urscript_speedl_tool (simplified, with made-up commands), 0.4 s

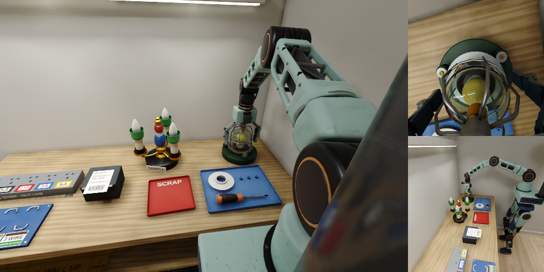R 191 505 797, 0 100 1, 99 0 16, 134. Base. Camera 580, 1 51 86, 100 -2 0

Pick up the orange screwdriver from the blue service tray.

speedl(in_tool([0.001, -0.005, -0.100, 0.00, 0.00, 0.00]), a=5)
rq_move(8)
set_base([0.000, 0.000, 0.000])
